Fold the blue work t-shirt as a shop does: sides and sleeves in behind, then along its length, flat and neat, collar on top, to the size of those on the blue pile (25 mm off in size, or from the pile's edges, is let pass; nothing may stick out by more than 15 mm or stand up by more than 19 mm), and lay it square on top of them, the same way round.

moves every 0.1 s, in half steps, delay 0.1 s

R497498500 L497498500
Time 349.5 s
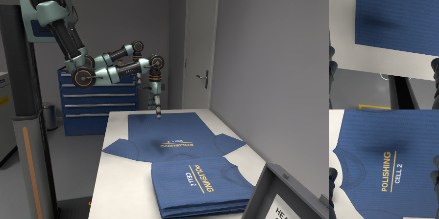C518 R489591523500600500474500596126t500425646i512574647m488574647e413547502 L458580624500600500526500403126t500575645i512426647m488426647e385546604

R497490473500502500500
R495480433500504500500
R495474406500504500500
R495472398500504500500
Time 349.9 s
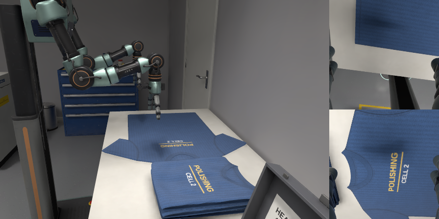C518 R489589514500600500476500597126t500425646i512574647m488574647e413547496 L458580624500600500526500403126t500575645i512426647m488426647e385546604

R496472397500504500500
R495474401500506500500
R496472405500506500500
R496472402500504500500
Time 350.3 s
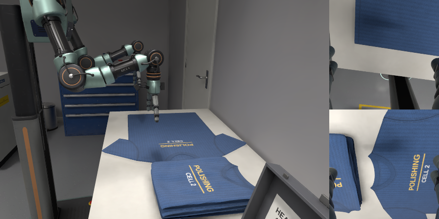C518 R488583491500600500479500598126t500425646i512574647m488574647e413544473 L458579624500600500526500403126t500575645i512426647m488426647e385546604

R495472404500504500500
R493472402500506500500
R495472404500506500500
R495470404500504500500
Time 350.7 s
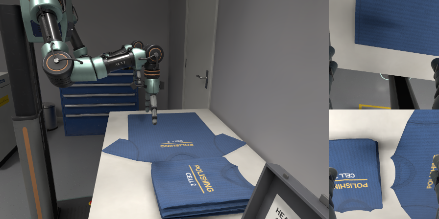C518 R488577469500600500483500599126t500425646i512574647m488574647e412532449 L458579624500600500526500403126t500575645i512426647m488426647e385546604

R495470404500504500500
R495472404500506500500
R495472404
R493472402500504500500
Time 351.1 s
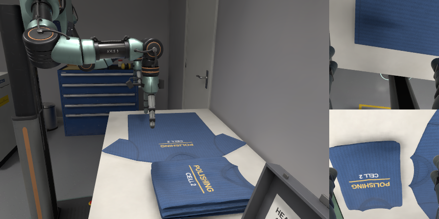C518 R487572448500600500487500599126t500425646i512574647m488574647e410513430 L458579624500600500526500403126t500575645i512426647m488426647e385546604

R494478432500504500500
R497488470
hold
hold
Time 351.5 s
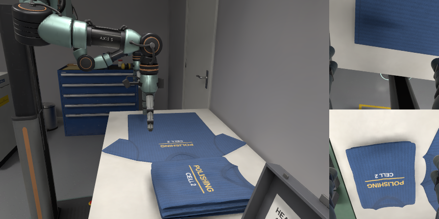C518 R487569435500600500489500599126t500425646i512574647m488574647e409497422 L458579624500600500526500403126t500575645i512426647m488426647e385546604

hold
hold
R494496500
R491494503
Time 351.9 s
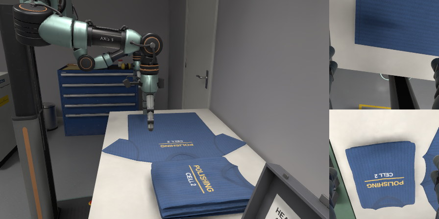C518 R487569436500600500489500599126t500425646i512574647m488574647e409497422 L458579624500600500526500403126t500575645i512426647m488426647e385546604

hold
R494496503
hold
hold
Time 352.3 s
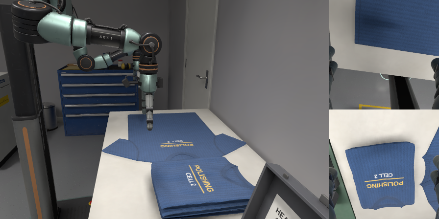C518 R486568436500600500489500599126t500425646i512574647m488574647e409496422 L458579624500600500526500403126t500575645i512426647m488426647e385546604

R497500500 L499502501
R497510500e500512500 L499512501e503514500
R496528501e500526497 L496528501e503532500
R496542501e500546500 L496542501e500544500
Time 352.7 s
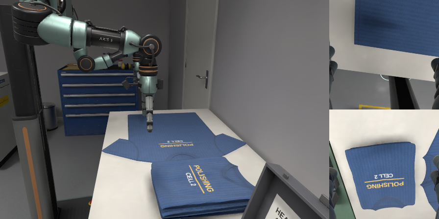C518 R486571436500600500489500599126t500425646i512574647m488574647e409497422 L458582624500600500526500403126t500575645i512426647m488426647e385547604

R499548501e498556504 L499550501e500544500
R499550501e500560506 L499552501e500544500
R496546501e500552503 L499548501e500544500
R496534501e501538499 L497536503e503542500
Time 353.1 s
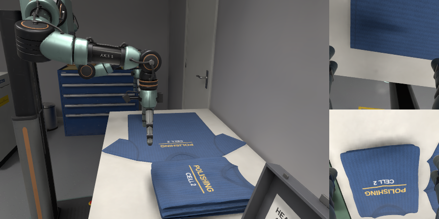C518 R486582436500600500489500599126t500425646i512574647m488574647e409508422 L458593624500600500526500403126t500575645i512426647m488426647e384557604

R496518501e502522496 L496520501e504532499
hold
hold
hold
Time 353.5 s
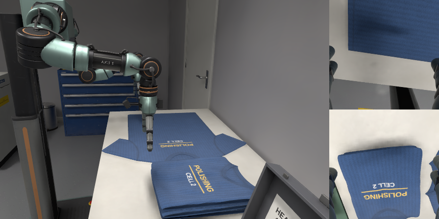C518 R486585436500600500489500599126t500425646i512574647m488574647e409512421 L458597624500600500526500403126t500575645i512426647m488426647e385564604

hold
R497498503
R497502508500496500500t500508500i500492500m500492500 L498502504500496500500t500492500i500509500m500509500
R497508514500490500500t500512500i500488500m500488500 L500508508500490500500t500488500i500512500m500512500
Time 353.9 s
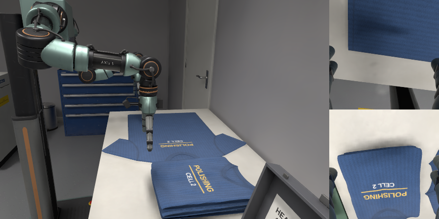C518 R486586436500600500488500599126t500427646i512572647m488572647e409514422 L458597624500600500527500404126t500573646i512428647m488428647e385563604

R496514523499484499500t500511500i500489500m500489500 L500512511500486500500t500489500i500511500m500511500
R498516530499480499500t500509499i500490499m500490499 L500514511500484500500t500491500i500511500m500511500
R496520534500478500500t500507500i500489500m500489500 L501514513499480499500t500493500i500511500m500511500
R496522534500478500500t500506500i500489500m500489500 L501516516499478499500t500494500i500511500m500511500
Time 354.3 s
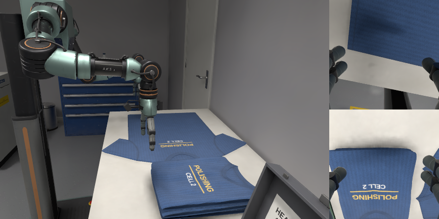C518 R486589441500600500476500597101t500440646i512558647m488558647e409520424 L458600626500600500537500407102t500561646i512442647m488442647e384564606

R496524537500476500500t500506500i500488500m500488500 L501518516500478500500t500494500i500511500m500511500
R497524538500472500500t500507500i500489500m500489500 L501518516500476500500t500494500i500511500m500511500
R497526541500472500500t500507500i500489500m500489500 L501520518501474499500t500493500i500511500m500511500
R497528544500470500500t500508500i500488500m500488500 L502522520501474499500t500492500i500511500m500511500
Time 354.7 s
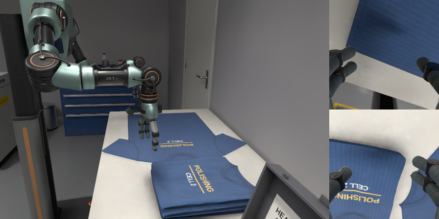C518 R486595449500600500457500590080t500447646i512544647m488544647e409531430 L459604629500600500553500415081t500553646i512455647m488455647e384564609

R497528544499468499500t500509500i500488500m500488500 L502522517500472500500t500491500i500512500m500512500
R497530544499468499500t500509500i500495500m500495500 L502522520500472500500t500491500i500505500m500505500
R497532547501468499500t500509500i500495500m500495500 L502524520499472499500t500491500i500505500m500505500
R497532547500468500500t500510500 L502524520499470499500t500491500i500503500m500503500
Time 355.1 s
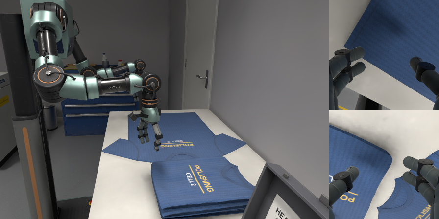C518 R486602458500600500437500578059t500457646i512534647m488534647e409542438 L460609633500600500570500428060t500543646i512466647m488466647e384564613

R497532547500466500500t500502499i500496499m500496499 L502522520500470500500t500498499i500504499m500504499
R498532548500466500500t500511498i500489498m500489498 L502522520500470500500t500489498i500511498m500511498
R498532548499466499500t500502500i500499500m500499500 L502524520501470499500t500497500i500501500m500501500
R497530547499468499500t500510498i500495499m500495499 L501524518501472499500t500489498i500506499m500506499
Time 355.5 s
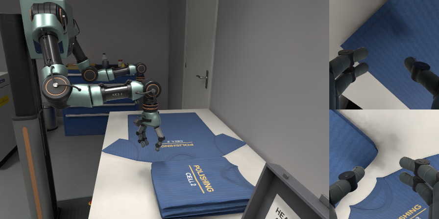C518 R486610469500600500419500559042t500467645i512527646m488527646e409551449 L461615637500600500584500446044t500534645i512473646m488473646e384563617

R497530544500470500500t500500501i500505501m500505501 L501522518500472500500t500500501i500496501m500496501
R497530544500470500500 L502522517500472500500
R497530544500470500500 L504522519500472500500t500503501
R499528542500470500500 L502520517499474499500
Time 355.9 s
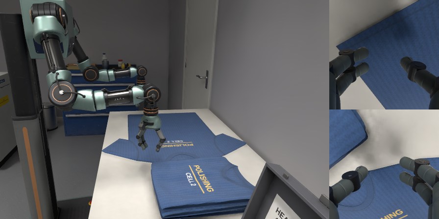C518 R486617478500600500408500538044t500469645i512530647m488530647e408558460 L462620641499600500594501465044t500532646i512471647m488471647e385563620

R499526540499472499500 L501518516499474499500
R497526538499474499500 L501518516501476499500i500499500m500499500
R496522534501474499500 L501516516501478499500
R498520530501476499500 L501514513500480500500
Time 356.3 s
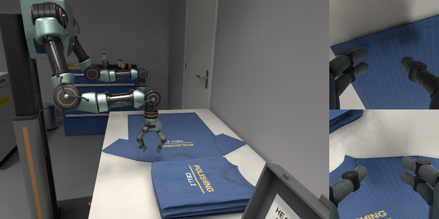C518 R486623487500600500402500518045t500468646i512531647m488531647e408562470 L463625645500600500599500484045t500532646i512470647m488470647e386562622

R499518525500480500500 L501514510500482500500
R499518525500482500500 L501512510500484500500
R499512520499488499500 L498508507500488500500
hold
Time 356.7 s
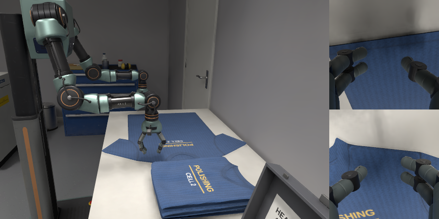C518 R486628493500600500400500503045t500468646i512531647m488531647e408564476 L463628647500600500600500497046t500532646i512469647m488469647e387561624

hold
L497498500
hold
hold
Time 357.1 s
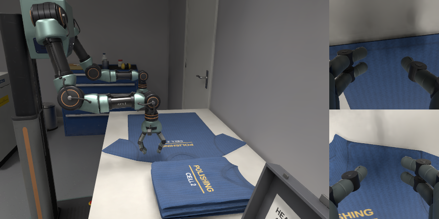C518 R486628493500600500400500502045t500468646i512531647m488531647e408564477 L463628647500600500600500498046t500532646i512469647m488469647e387561624

hold
R500500500 L499496501
L497496500
R499498499
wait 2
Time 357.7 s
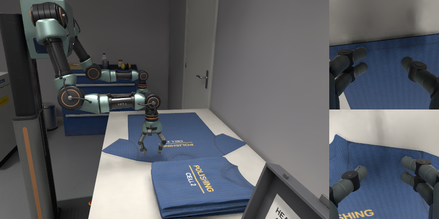C518 R487628493500600500400500502045t500468646i512531647m488531647e408564477 L463628647500600500600500498046t500532646i512469647m488469647e387561624

R499506501 L499506499
R499514501 L499514499
R499518501 L499518499
R497518500 L499518499
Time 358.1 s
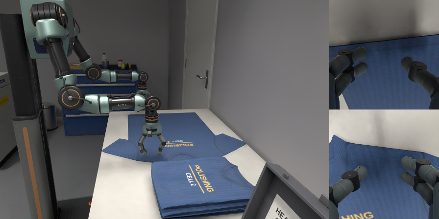C518 R487630493500600500400500502045t500468646i512531647m488531647e408564478 L463630647500600500600500498046t500532646i512469647m488469647e387561624

R497516500 L499516499
R499516501 L499516499
R499518501 L497518497
R499516499 L499516499
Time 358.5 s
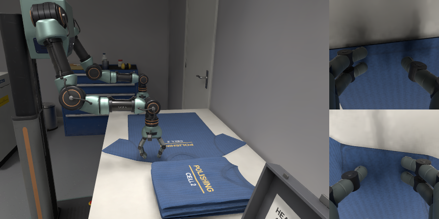C518 R486635494500600500400500502045t500468646i512531647m488531647e409564479 L463635647500600500600500498046t500532646i512469647m488469647e388561624

R499508499 L499508499
hold
hold
L497500500
hold
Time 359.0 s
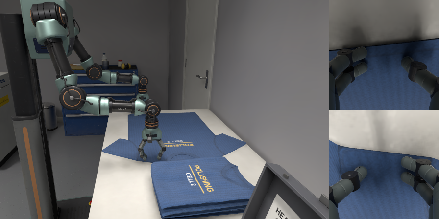C518 R487637493500600500400500502046t500468646i512531647m488531647e409564479 L463637647500600500600500498046t500532646i512469647m488469647e389560624

R499502501 L497502500
R499504501 L497504500
R497504500 L497504500
hold
hold
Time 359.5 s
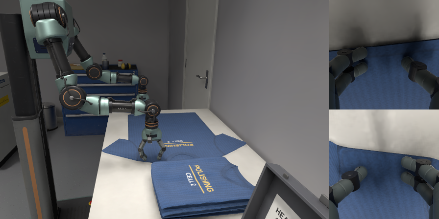C518 R486637493500600500400500502046t500468646i512531647m488531646e409564480 L463637647500600500600500498046t500532646i512469647m488469647e389560624

Rt500505500i500495500m500495500 Lt500495500i500505500m500505500
hold
Rt500506500i500495500 Lt500495500m500505500
Rt500506500i500495500m500495500 Lt500495500i500505500m500505500
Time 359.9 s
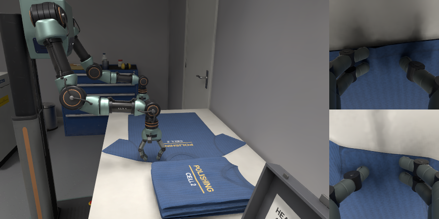C518 R486637493500600500400500502039t500471646i512527647m488527646e409564480 L463637647500600500600500498039t500529646i512473646m488473647e389560624

Rt500506500i500495500 Lt500495500i500505500m500505500
Rt500506500i500495500m500496500 Lt500495500m500505500
Rt500506500i500495500m500496500 L497504500t500495500i500504500m500505500
Rt500506500i500495500m500496501 Lt500495500i500504500m500505500
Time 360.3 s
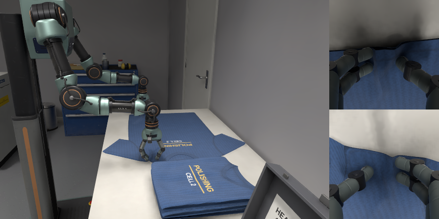C518 R487637493501600500400501502028t500477646i512522646m488523646e409564480 L463637647500600500600500498029t500524646i512478646m488478647e389560624

Rt500506500i500495500m500496501 Lt500494500i500504501m500505500
R497504500t500506500i500495500m500496500 Lt500494500i500504501m500505500
Rt500506500i500495500m500495500 Lt500494500i500504500m500505500
Rt500506500i500495500m500495500 Lt500494500i500505500m500505500
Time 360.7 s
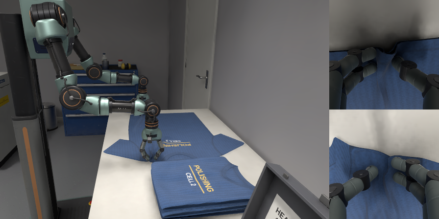C518 R487637493501600500400501502017t500484646i512517647m488519646e409564480 L463637647500600500600500498018t500518646i512482647m488483647e389560624

Rt500506500i500495500m500495500 Lt500494500i500505500m500505500
Rt500506500i500495500m500495500 Lt500494500i500504500m500505500
Rt500506500i500495500m500495500 Lt500494500i500504500m500505500
Rt500506500i500495500m500495500 Lt500494500i500504501m500505500
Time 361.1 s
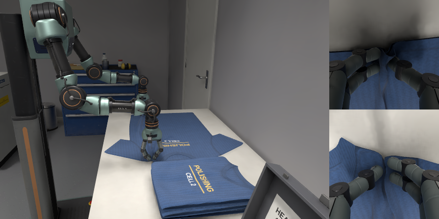C518 R487637493501600500400501502005t500491646i512512647m488513646e409564480 L464637647500600500600500498007t500512646i512488646m488488647e389560624

Rt500506500i500494500m500495500 Lt500494500i500504501m500506500
Rt500501500i500494500m500495500 Lt500494499i500505500m500506499
Ri500493499m500494500 Lt500498499i500506499m500507499
Ri500497498m500493499 Li500507499m500507499
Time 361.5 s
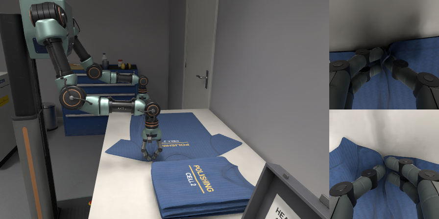C518 R487637493501600500400501502001t500492647i512509648m488511648e409564480 L463637647500600500600500498001t500509647i512491647m488491648e389560624

Rm500492499 Lm500505499
Rt500508496i500493497m500494497 Li500502499m500503499
Rt500518491i500484494m500487494 Lt500486494i500509496m500510495
Rt500527484i500477489m500480489 Lt500476487i500517491m500518491
Rt500530481i500475487m500477488 Lt500469481i500523487m500524487
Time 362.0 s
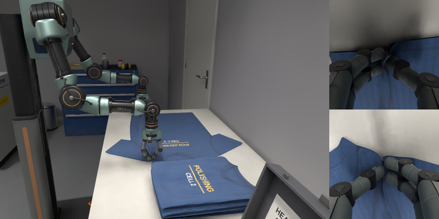C518 R487637494501600500400501502000t500492646i512508647m488508647e409564480 L463637647500600500600500498000t500510646i512493647m488493647e389560624

hold
Lt500471482i500522488
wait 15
R499496499 L496496498
R499486499 L496484498
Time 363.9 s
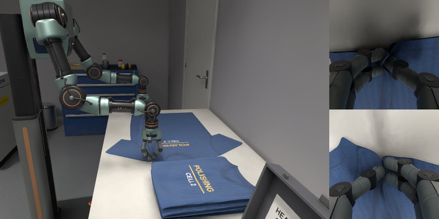C518 R487637494500600500400500502000t500492646i512508647m488508647e409564480 L463637647500600500600500498000t500508646i512494646m488494647e389560624

R501474499 L499472501501500499500
R501462499501500499500 L501462504500500497500
R503456497502500496500t500525483i500489493 L504458504500500497500
R506454497500500494500 L507454504500500494500
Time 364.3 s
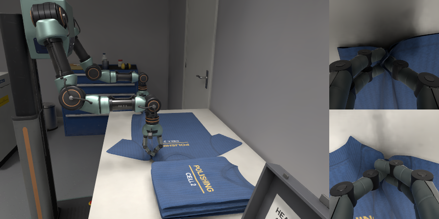C518 R487631493501600500400501502000t500496645i512496642m488508647e409564478 L464631647501600500600499498000t500508646i512494646m488494647e387561624

R510452499500500494500 L510450505502500493500
R514450500502500493500 L513450505502500493500
R516450502502500493500t500525484 L513450505502500493500
R516448502502500493500 L514450503500500492500
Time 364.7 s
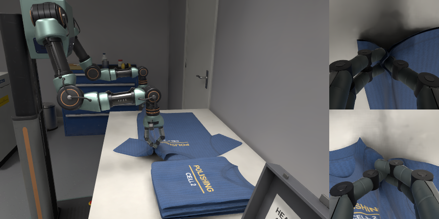C518 R490620493506600501400506502000t500497644i512496642m488508647e409563475 L467620648506600501600494498000t500508646i512494646m488494647e387561624

R516450502500500492500 L515452505500500492500
R516452502500500492500 L517452503502500493500
R514460503502500493500 L516460502502500493500
R514468503 L513468502500500494500
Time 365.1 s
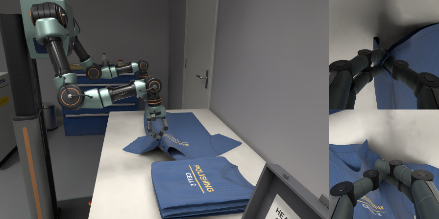C518 R494610494512599502401512502000t500497644i512496642m488508647e410562473 L471610648512599502599488498000t500508646i512494646m488495647e387561625

R508482500500500497500 L508480503
hold
R497498500
hold
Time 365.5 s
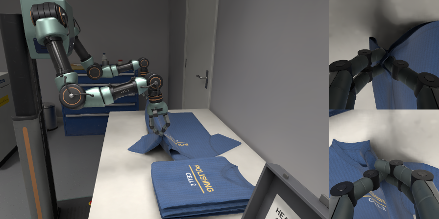C518 R496607494514599502401514502000t500497644i512496642m488508647e412562472 L473607649513599502599487498000t500508646i512494646m488495647e389560626

hold
hold
hold
hold
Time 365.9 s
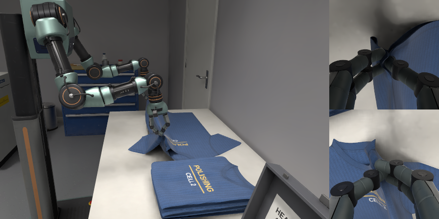C518 R496607494514599502401514502000t500497644i512496642m488508647e412562472 L472607649514599502599487498000t500508646i512494646m488495647e389560626

hold
hold
hold
Ri500488493 L497498500
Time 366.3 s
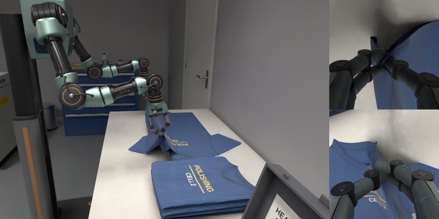C518 R496607494514599502401514502000t500498644i512496642m488509647e412562472 L472607649513599502599487498000t500508646i512494646m488495647e389560626

hold
hold
hold
hold
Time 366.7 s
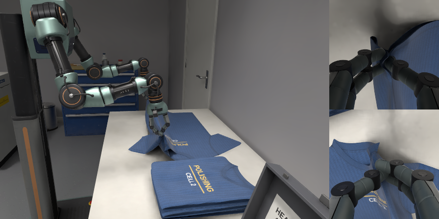C518 R496607494514599502401514502000t500498644i512497642m488509647e412562472 L472607649513599502599487498000t500508646i512494646m488495647e389560626

hold
hold
hold
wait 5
Ri500487493
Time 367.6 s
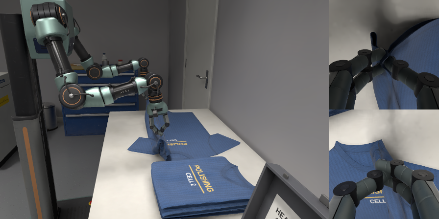C518 R496607494514599502401514502000t500503642i512497642m488500644e412562472 L472607649513599502599487498000t500508646i512494646m488495647e389560626

Rm500486492
Rt500510494i500494497m500493496
Rt500509494
Rt500510494
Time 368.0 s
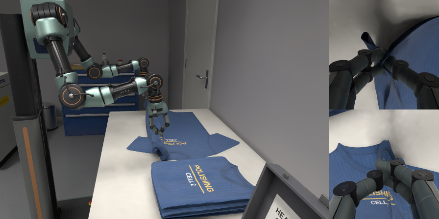C518 R496607494514599502401514502000t500502642i512498643m488501644e412562472 L472607649513599502599487498000t500508646i512494646m488495647e389560626

Rt500510494i500493497m500492496
Rt500505496i500497499m500496498
Rt500500499i500501501m500501500
R499496501t500496501i500505503m500504502 L500496500
R504484502t500495502i500506503m500505502 L504484502500500497500
R513470502500500497500t500496501 L511472503
R518460502502500493500t500496501i500506503 L518460505502500496500
R523454504502500493500t500495501 L524454505502500493500
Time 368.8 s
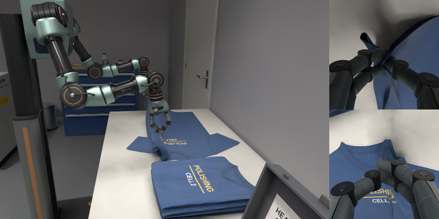C518 R497604494515599502401515502000t500500642i512498643m488502645e413561473 L474604649515599502599485498000t500508646i512494646m488495647e390560626

R524454502500500494500i500507503m500505501 L524452505502500493500
R524454502500500494500t500495501 L524452505500500494500
R525452504502500493500t500495501i500508503 L524452505500500492500
R525450504502500493500m500506502 L522452506500500492500
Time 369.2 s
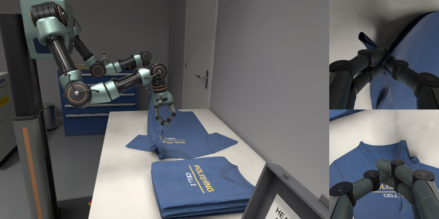C518 R503594495519598503402519502000t500499642i512498643m488502645e418559472 L480594650519598503598481498000t500508646i512494646m488495647e394557627

R523452504502500493500t500494501i500509504 L522452506502500493500
R524452505502500493500 L524452505500500494500
R524454505500500494500t500494502 L524454502500500494500
R523458504500500494500t500494502 L524458505502500496500
